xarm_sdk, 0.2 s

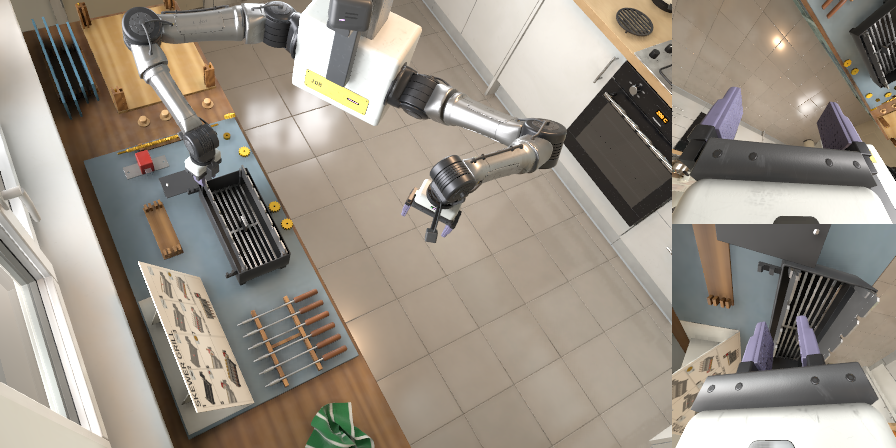R 446 -229 1052, 0 0 -100, -98 19 0, 32. L 438 395 1392, 0 0 -100, 0 -100 0, 94. Base. Camera 1155 329 2454, -48 -9 -87, -45 88 16
right.set_servo_cartesian([446.1, -229.2, 1052.4, -179.9, 0.3, -100.8])
right.set_gripper_position(287)
left.set_servo_cartesian([438.2, 394.7, 1391.7, 179.9, 0.0, 0.0])
left.set_gripper_position(850)
base.move(0.0, 0.0, 0.0)

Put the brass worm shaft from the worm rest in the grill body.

right.set_servo_cartesian([419.0, -271.4, 1052.4, -179.8, -0.2, -90.8])
left.set_servo_cartesian([438.1, 394.6, 1391.9, 180.0, 0.0, 0.0])
base.move(-0.1, 0.0, 0.0)
